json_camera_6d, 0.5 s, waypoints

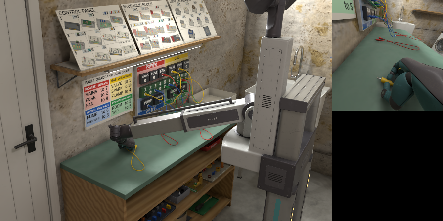R -250 226 2194, -31 65 70, 84 -16 52, 0, tips 18 36 105, 20 57 104, 7 33 76, -8 29 69, -17 31 62. Base. Camera 1027, 2 -93 -37
{"arm": {"position": [-0.250, 0.226, 2.194], "rotation": [-0.448, -0.746, 0.493, 0.839, -0.160, 0.521], "gripper": 0.000, "thumb": [0.018, 0.036, 0.105], "index": [0.020, 0.057, 0.104], "middle": [0.007, 0.033, 0.076], "ring": [-0.008, 0.029, 0.069], "little": [-0.017, 0.031, 0.062]}, "base": [0.000, 0.000, 0.000]}

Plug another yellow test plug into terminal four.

{"arm": {"position": [-0.249, 0.228, 2.195], "rotation": [-0.447, -0.746, 0.493, 0.839, -0.159, 0.521], "gripper": 0.000, "thumb": [0.018, 0.037, 0.103], "index": [0.020, 0.053, 0.101], "middle": [0.007, 0.034, 0.077], "ring": [-0.008, 0.030, 0.069], "little": [-0.016, 0.031, 0.064]}, "base": [0.000, 0.000, 0.000]}
